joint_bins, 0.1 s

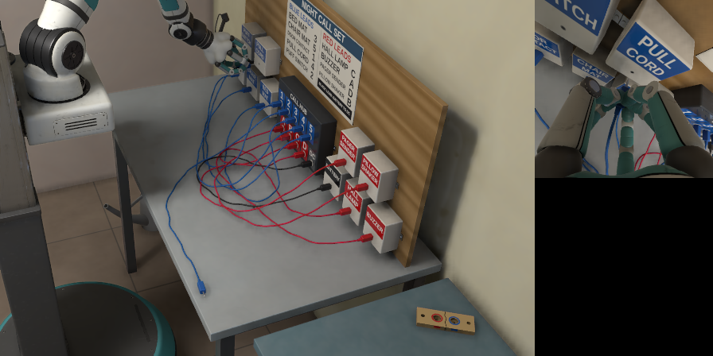R joints -36 44 110 60 -34 79, 653 279 181, 78 -3 -62, -23 -94 -24, 7, tips 0 -10 140, 5 -2 137, 7 8 140, -3 14 141, -12 -10 142. Torso joints 791. Base. Camera -97 -1507 1201, 35 72 -60, 92 -40 5

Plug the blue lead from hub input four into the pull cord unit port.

128 128 127 128 128 128 0 128 126 129 129 128 130 129 129 130 127 129 130 126 128 130 128 128 128 128
